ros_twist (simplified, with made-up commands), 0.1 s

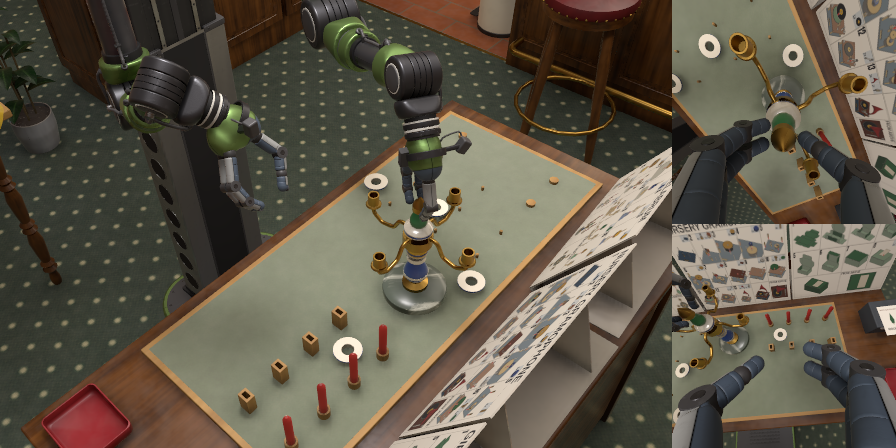R 523 -250 358, 57 0 -82, 0 -100 -1, 42, tips 0 -30 145, 12 29 147, -12 29 147. L 663 -25 260, 0 -1 -100, 85 -53 1, 30, tips 0 24 146, 12 -23 147, -12 -23 147. Base. Camera 1182 -725 1112, -50 48 -72, 72 70 -4

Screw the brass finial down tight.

right_twist: {linear: {x: 0.000, y: 0.000, z: 0.000}, angular: {x: 0.00, y: 0.00, z: 0.00}}
right_gripper: {position: 0.042}
right_thumb: {thumb_x: 0.000, thumb_y: 0.000, thumb_z: 0.000}
right_index: {index_x: 0.000, index_y: 0.000, index_z: 0.000}
right_middle: {middle_x: 0.000, middle_y: 0.000, middle_z: 0.000}
left_twist: {linear: {x: 0.000, y: 0.000, z: 0.000}, angular: {x: 0.00, y: 0.00, z: 0.00}}
left_gripper: {position: 0.020}
left_thumb: {thumb_x: 0.000, thumb_y: 0.000, thumb_z: 0.000}
left_index: {index_x: 0.000, index_y: 0.010, index_z: 0.000}
left_middle: {middle_x: 0.000, middle_y: 0.000, middle_z: 0.000}
cmd_vel: {linear: {x: 0.000, y: 0.000}, angular: {z: 0.00}}
